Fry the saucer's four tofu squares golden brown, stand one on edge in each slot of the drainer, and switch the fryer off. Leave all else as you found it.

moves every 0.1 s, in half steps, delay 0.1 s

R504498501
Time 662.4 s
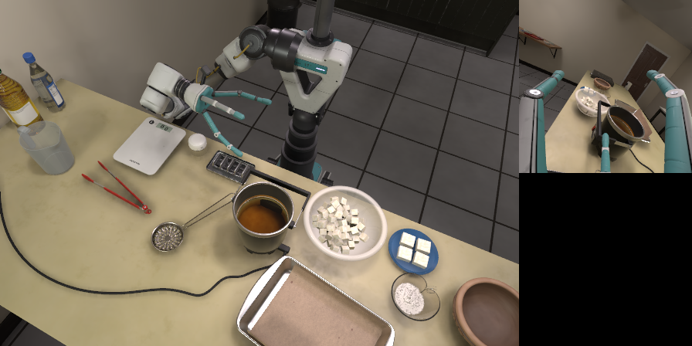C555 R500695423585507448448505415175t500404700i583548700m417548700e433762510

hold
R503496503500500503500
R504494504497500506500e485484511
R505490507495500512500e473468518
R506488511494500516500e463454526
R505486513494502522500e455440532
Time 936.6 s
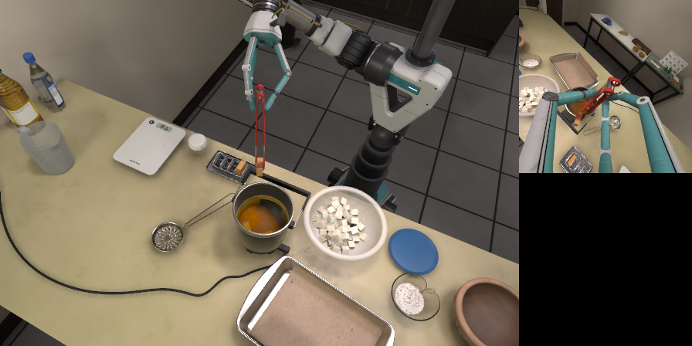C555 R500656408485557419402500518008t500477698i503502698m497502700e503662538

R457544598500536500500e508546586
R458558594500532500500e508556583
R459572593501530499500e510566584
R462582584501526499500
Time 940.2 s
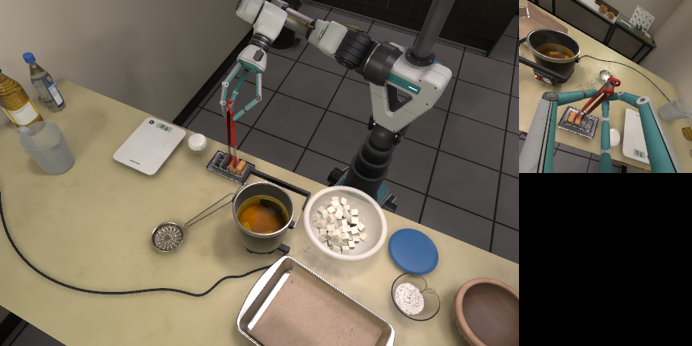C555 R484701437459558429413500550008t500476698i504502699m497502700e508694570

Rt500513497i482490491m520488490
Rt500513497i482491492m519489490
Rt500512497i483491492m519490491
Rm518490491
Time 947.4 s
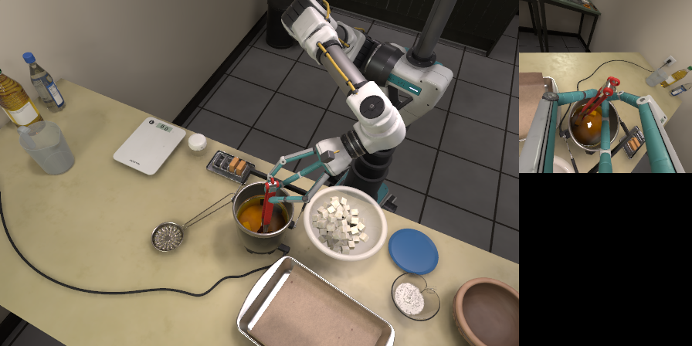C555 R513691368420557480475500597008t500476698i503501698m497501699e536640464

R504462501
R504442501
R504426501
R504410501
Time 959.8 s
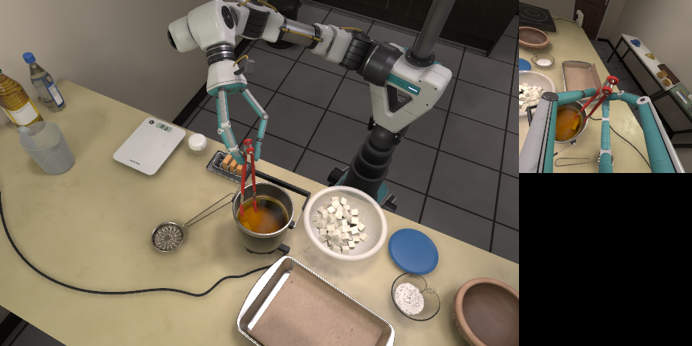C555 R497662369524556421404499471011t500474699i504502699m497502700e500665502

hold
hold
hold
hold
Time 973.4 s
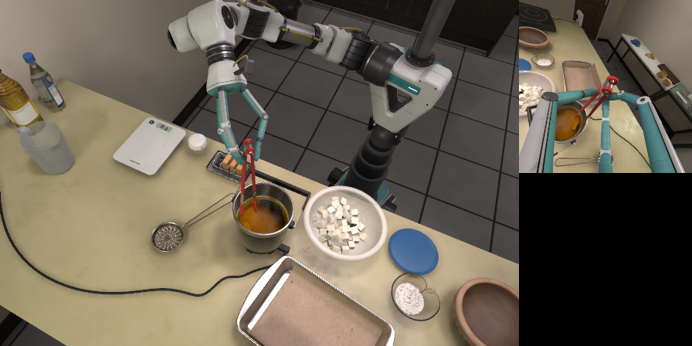C555 R497662369524556421404499471011t500474699i504502699m497502700e500665502

hold
hold
hold
hold
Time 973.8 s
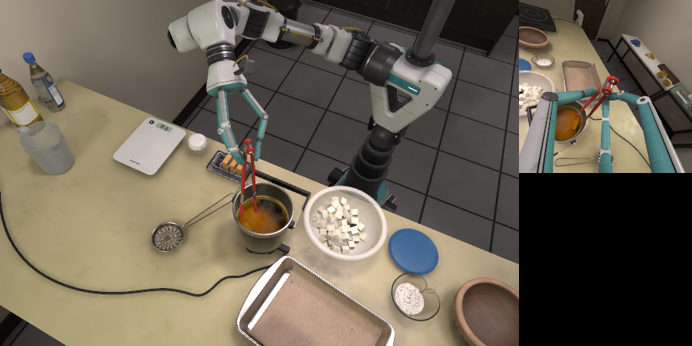C555 R497662369524556421404499471011t500474699i504502699m497502700e500665502

hold
R504502501
R504508501
R504522501
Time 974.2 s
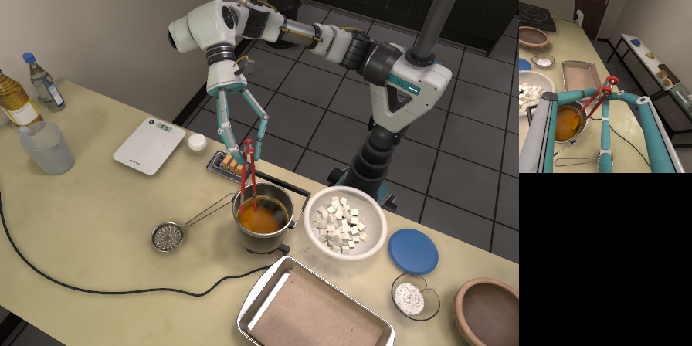C555 R497663369523556421404499471011t500474699i504502699m497502700e500666502

R506534503e491518513
R507550501501498499500e488528516
R507562501e487530518
R504572501
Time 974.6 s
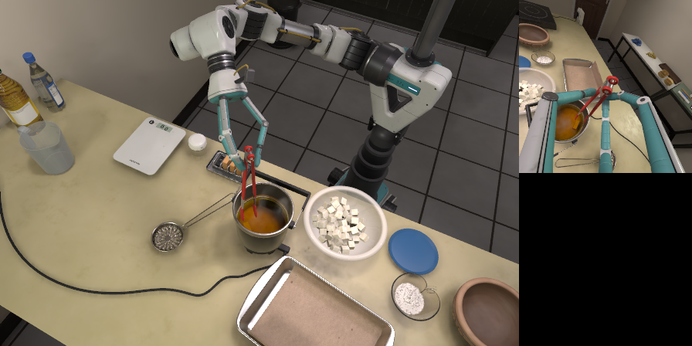C555 R498671369524557421404500471011t500474699i504502699m497502700e498669505

R504576501
R504570501
R504564501
R504552501
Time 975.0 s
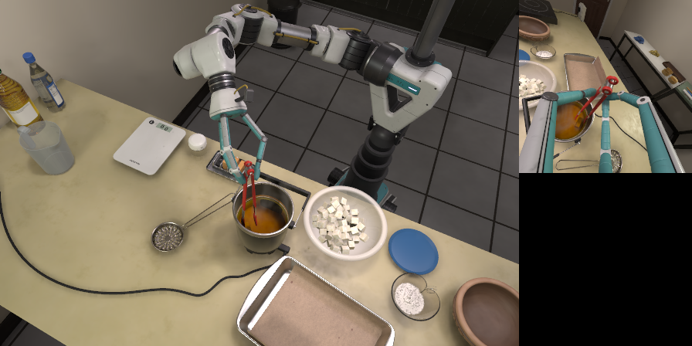C555 R498684369525557421404500470011t500474699i504502699m497502700e496675508

R504540501
R504528501
R504518501
R503512500
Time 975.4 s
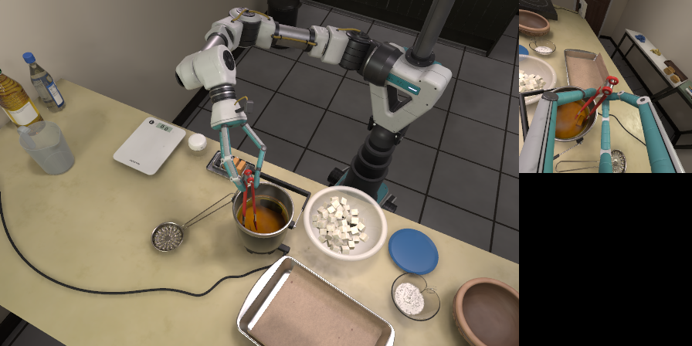C555 R498690369525557421404500470011t500474699i504502699m497502700e495678510

R504508501
hold
hold
hold
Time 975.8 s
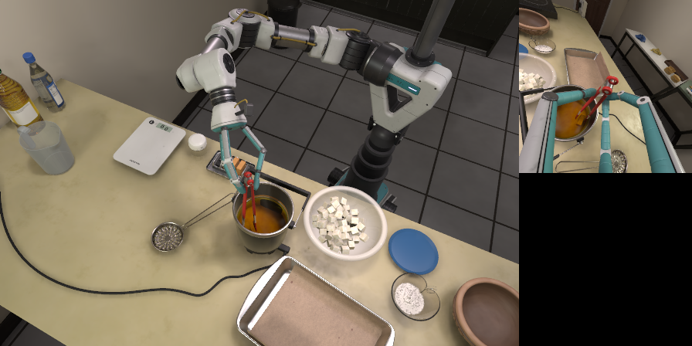C555 R498692369525557421404500470011t500474699i504502699m497502700e495679510

Rt500515496i482490491m519488490
Rt500524492i472484484m530482483
Rt500528491i467482481m535480479
Rt500526491i467482481
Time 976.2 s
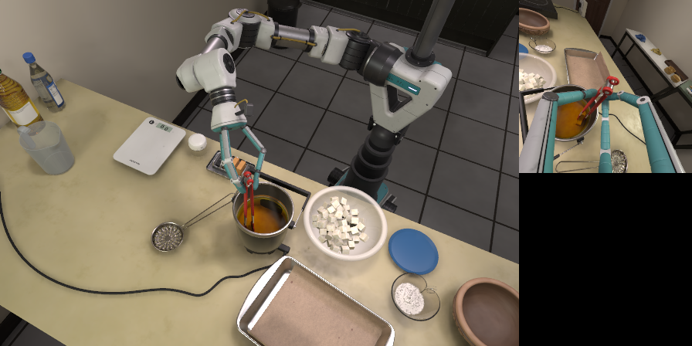C555 R498692369525557421404500470008t500476698i504501698m497502700e495679510

R504492498m535480479
R503488500
R504476501
R504462501
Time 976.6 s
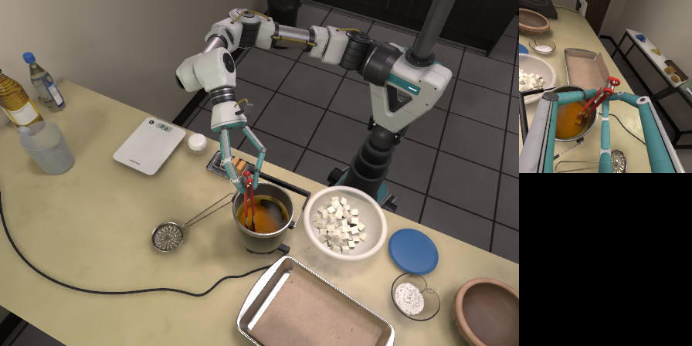C555 R498690369525557421405500470008t500477698i504501698m497502700e495679509

R504442501e507478490
R504426501e511466485
R506408500e514458478
R504396501e517456472
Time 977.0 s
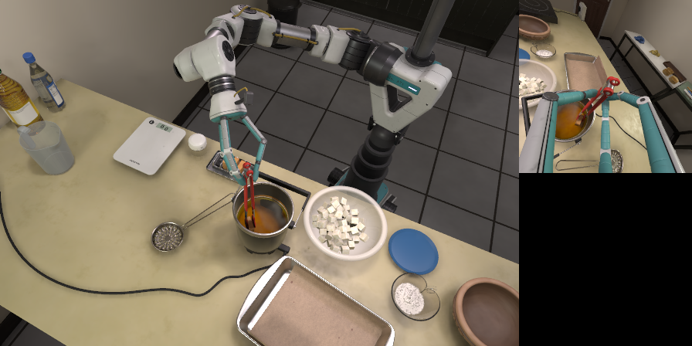C555 R498679369525557421405500470008t500477698i504501698m497502700e496673507

R504392501e520454469
R504394501
R506406500
R506422500
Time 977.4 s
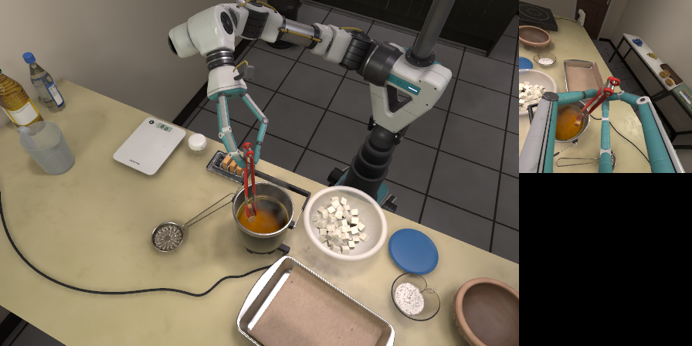C555 R498662369525557422405500470008t500477698i504501698m497502700e500664502

R504444501
R504462501
R501478501
hold
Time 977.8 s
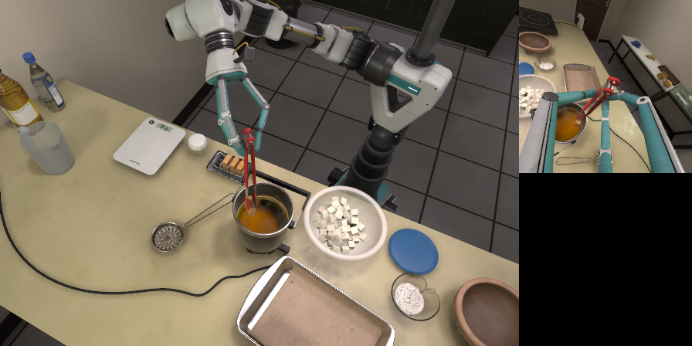C555 R498655369525557422405500470008t500477698i504501698m497502700e502661499

hold
hold
hold
hold
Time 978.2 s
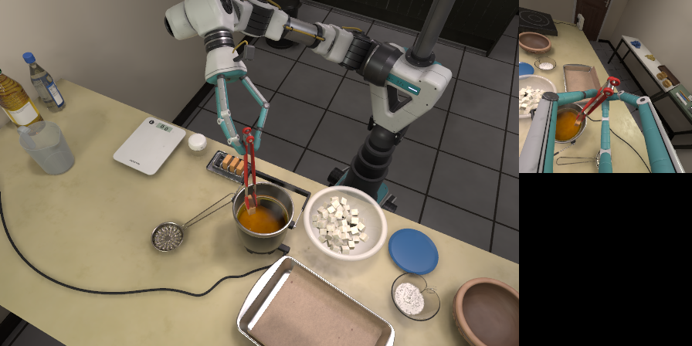C555 R498654369525557421405500470008t500477698i504501698m497502700e502661499

R503496508500504500500
R501498517500508500500
R497496533499514499500
R493496550500520500500
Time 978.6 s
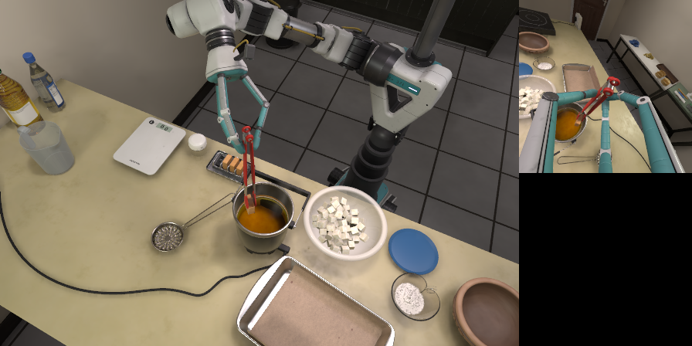C555 R497654372520556420403501476008t500477698i503501698m497502700e502661502

R488496570499528501500
R484496586500534500500
R482496597500538500500e501498612
R480498603500542500500
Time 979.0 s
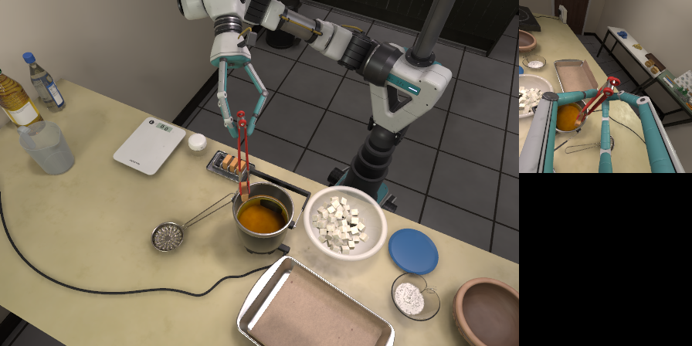C555 R492654387503556417400500496008t500477698i503501698m497502700e501661519

R478502604500542500500
R478506604500542500500
R477516603500538500500
R475528605500536500500
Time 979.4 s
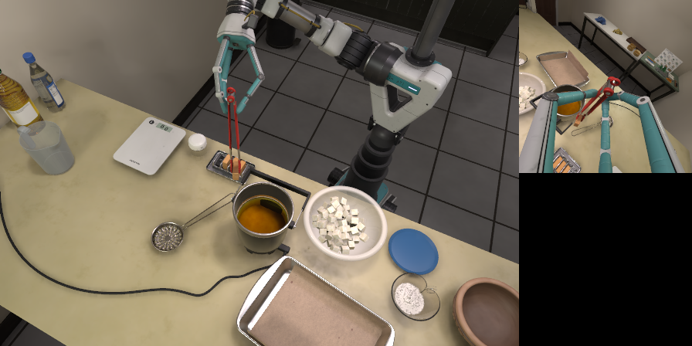C555 R487656403485556418402500518008t500477698i504501698m497502700e503662537

R473542605501532501500
R471552606503528500500e510556590
R471562603503524500500e511566589
R471568603501524499500
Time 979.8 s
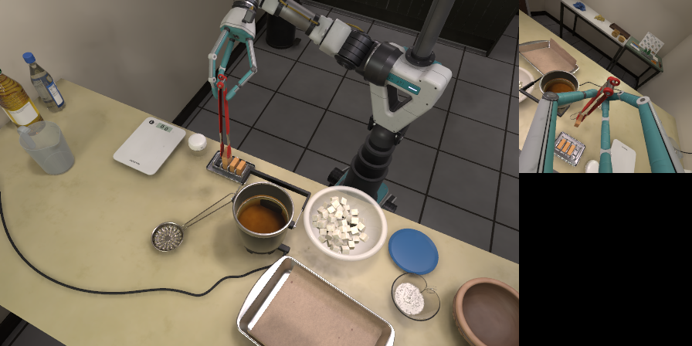C555 R480665421471556422406500535008t500477698i503501698m497502700e504671552

R474572595500522500500
R476574586500518500500
R481574569501514501500
R486572555503512500500
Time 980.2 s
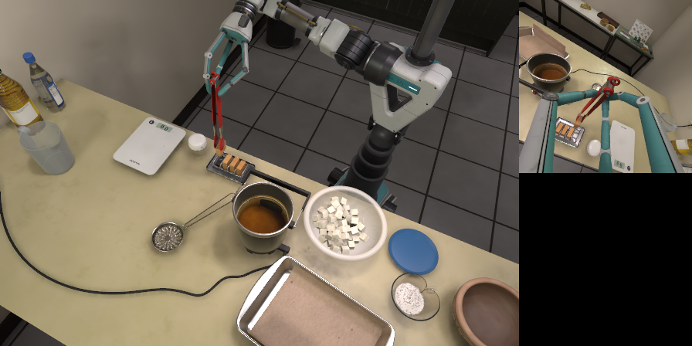C555 R474678437462555426411500546008t500477698i504501698m497502700e507685565

R493564534
R498552520501504499500
R503538508
R504526504
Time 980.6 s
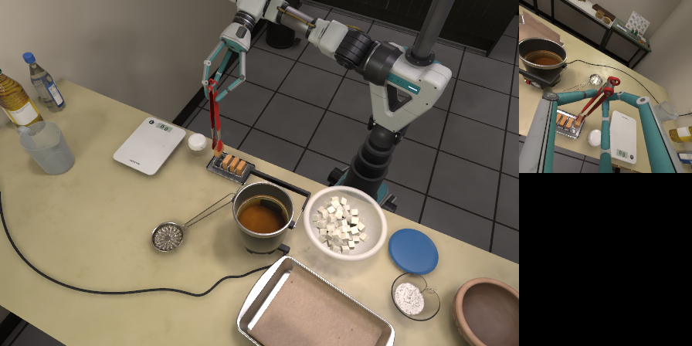C555 R473688442460556428413500549008t500477698i503501698m497502700e508692570

hold
hold
R503498500
hold
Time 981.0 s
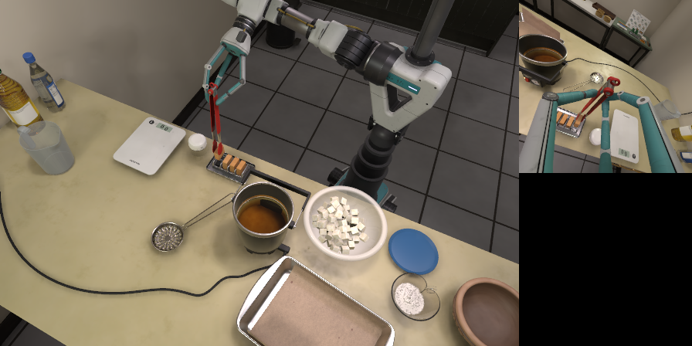C555 R473690442460556428413500549008t500477698i504501698m497502700e509693570

hold
hold
hold
R504498501
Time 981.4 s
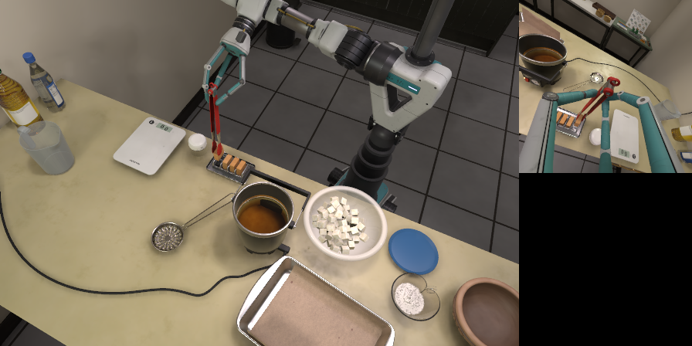C555 R473690442460556428413500549008t500477698i503501698m497502700e509693570

R506502503
R504508504
R504514504
R504522504
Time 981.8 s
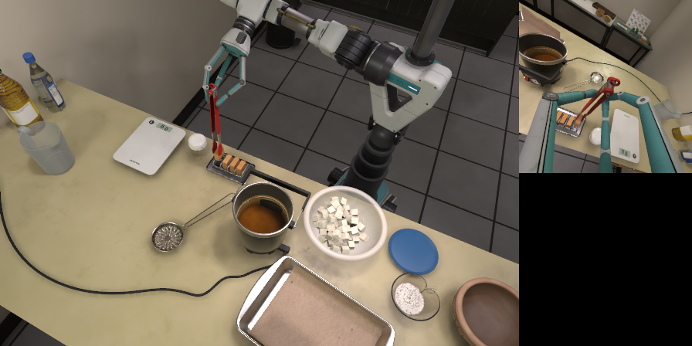C555 R473692442460556428413500549008t500477698i504501698m497502700e509695571

R507528504
R507530504
R504528504
R504522501
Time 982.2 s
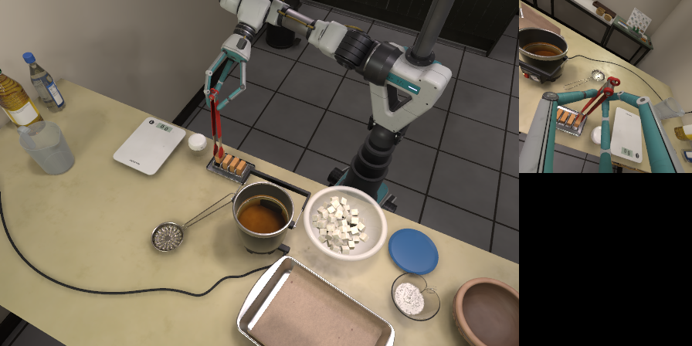C555 R473697443460556428413500549008t500477698i504501698m497502700e510698573

R503518500
R503510500
R503504500
hold
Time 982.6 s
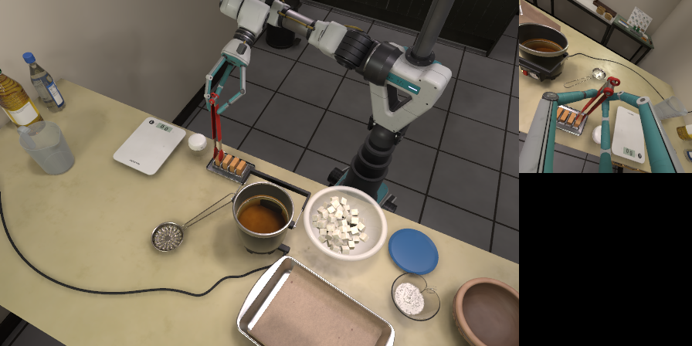C555 R473700443460556428413500549008t500477698i504501698m497502700e511699574

hold
hold
Rt500521494i472485485m530483483
Rt500518495i476487487m526485485
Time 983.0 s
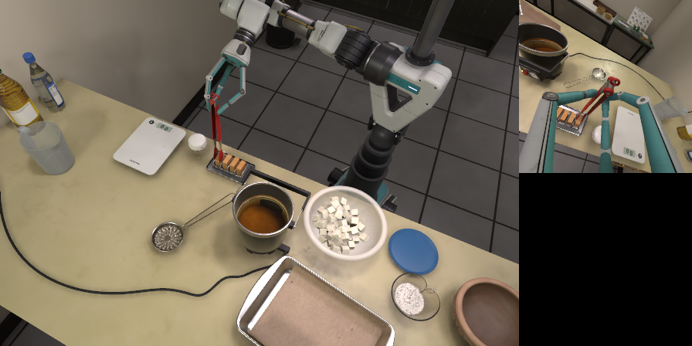C555 R473700443460556428413500549008t500477698i504502698m497502700e511699574

Rt500515496i479488489m523486487
R504498501t500514497i480489491m522488489
Rt500513497i482490492m520488490
Rt500512497i483491492m519489490
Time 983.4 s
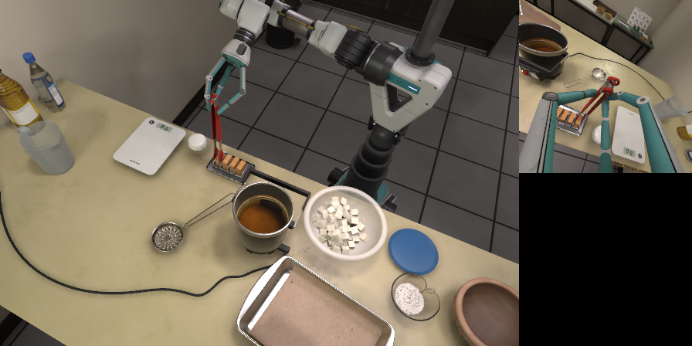C555 R473701443460556428413500549009t500476698i504501699m497502700e511699574

Ri483491492m518490491
Rt500512497i484492493
R504492498t500511497
R504488498m517490491
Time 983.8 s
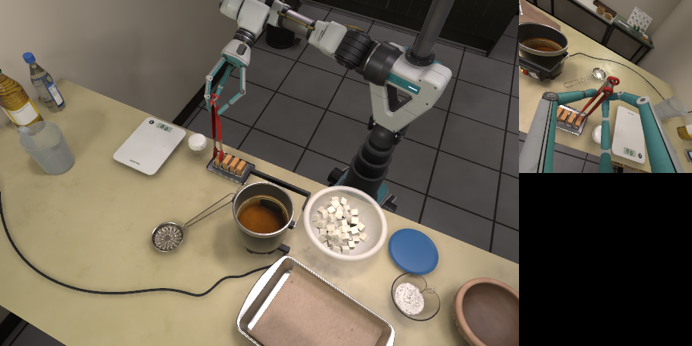C555 R473700443460556428413500549009t500475698i504502699m497502700e511699574

R504482501i485492493m517490492
R504474501
R500462506
R496450510499498501500
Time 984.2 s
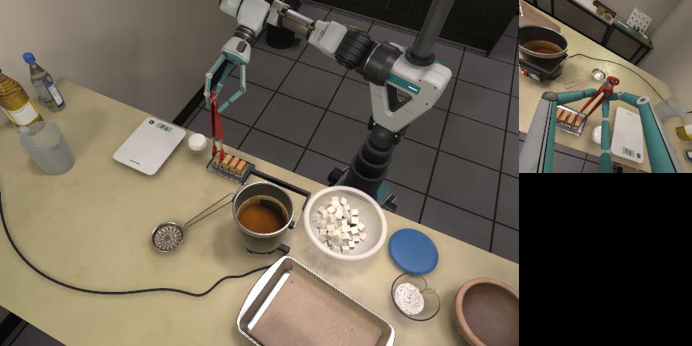C555 R473697443460557428413500549010t500475698i504502699m496502700e510697573

R487446523499494501500m517490492
R475448539500490500500
R462458560500486500500
R450466576500484500500
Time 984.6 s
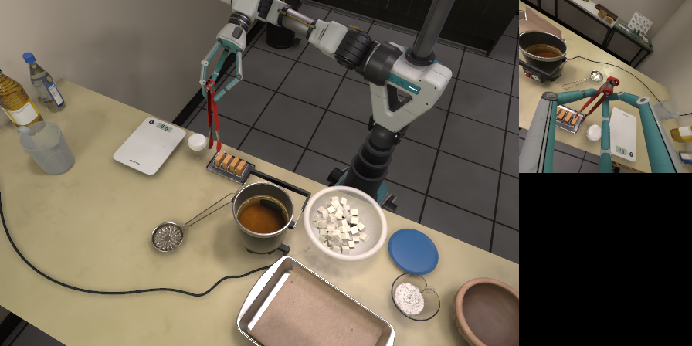C555 R469689449463556426410500544010t500475698i504502699m496503700e511698574

R439478591500480500500e518542525
R433484598499478501500e518540519
R428492600499476501500e515530516
R429494603499476501500
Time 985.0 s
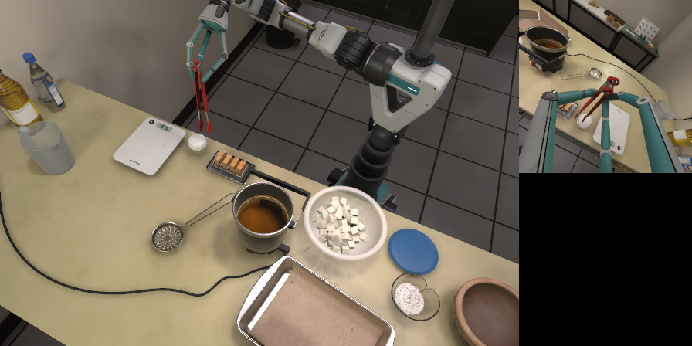C555 R457686465473556422405500533010t500475698i504502699m496503700e514704577

R430494604500476500500
R429496603500476500500
R430494598501476501500
R435494592501478501500
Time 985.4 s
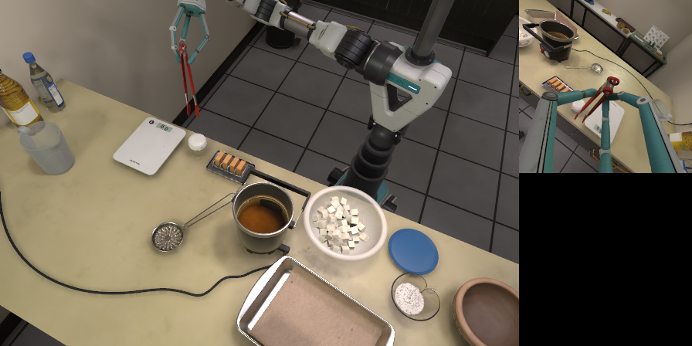C555 R445686482485556418402501518010t500475698i504502699m496503700e514703577

R447492579500480503500
R458494564500484503500
R470494545500490500500
R480494531500494500500
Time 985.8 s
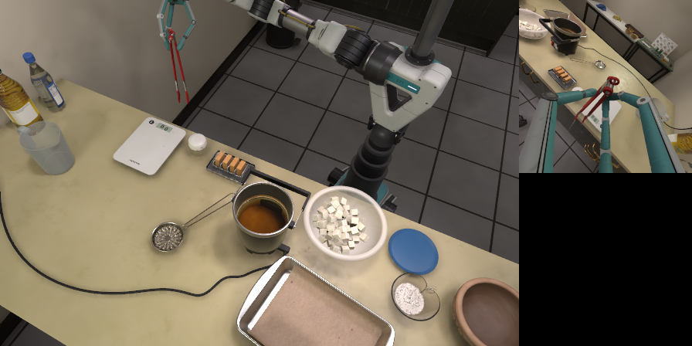C555 R437686494494556417400500507010t500475698i504502699m496503700e511698574

R494494516
hold
R503496503501500501500
hold
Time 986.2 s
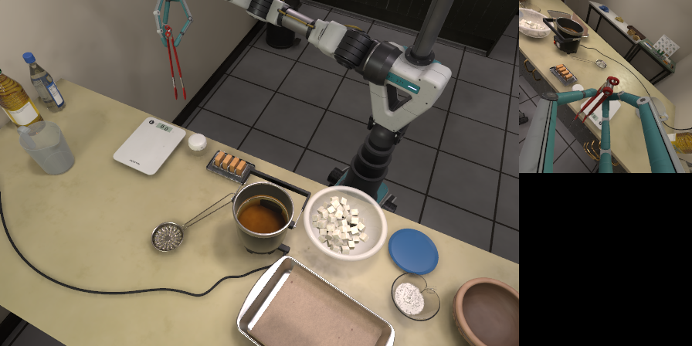C555 R435685496495556417400500506010t500475698i504502699m496503700e511697573

hold
hold
R506496500 B500499501
B499496503
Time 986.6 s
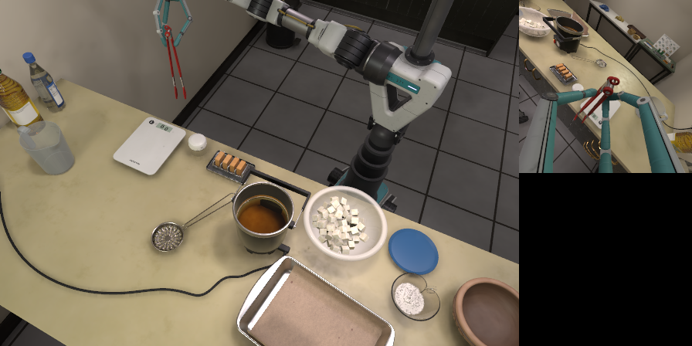C555 R435685496495556417400500506010t500475698i504502699m496503700e510697573

B497491507
B495485511
B493480515
B491475518
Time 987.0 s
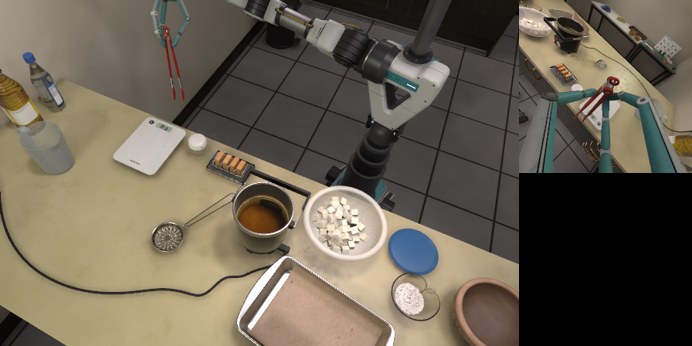C555 R432685495497556417400499503010t500475698i504502699m496503700e505697574

B490471521
B489467525
B488463528
B487458531
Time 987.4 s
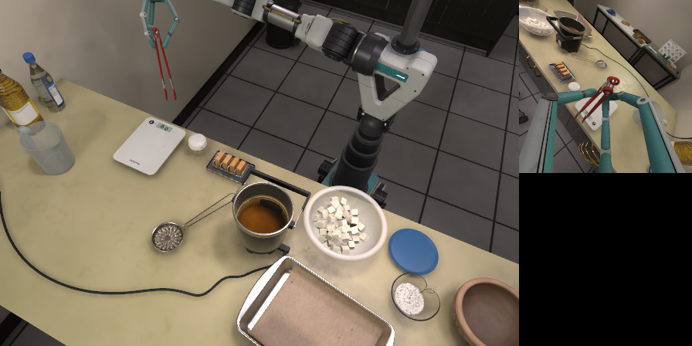C555 R424685493504556417400500495010t500475698i504502699m496503700e491697577

B486455534
B485451537
B484448539
B483445541
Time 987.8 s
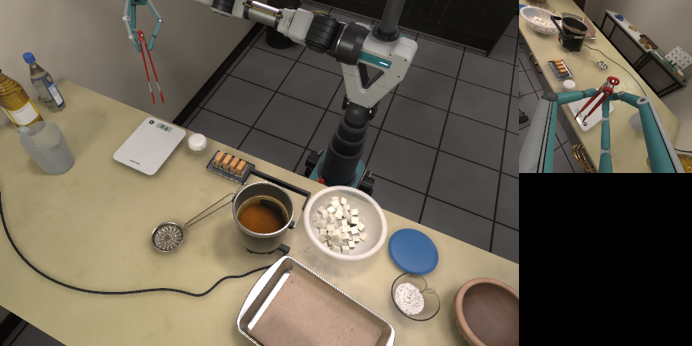C555 R413685488513556418401500484010t500475698i504502699m496503700e470697579

B482443543
B482441544
B482440545
B481438547
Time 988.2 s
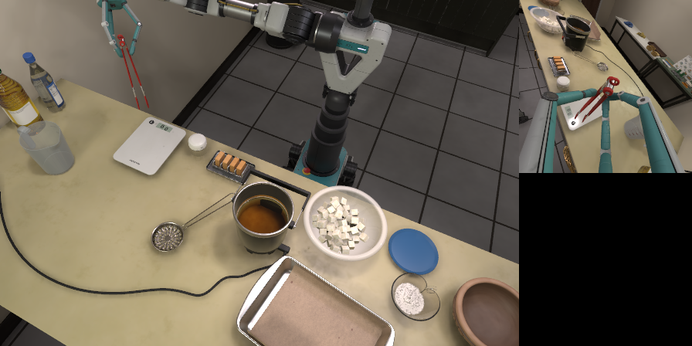C555 R400685480524556421404500471010t500475698i504502699m496503700e445697578

B481437548
B481436548
B481436547
B480436547
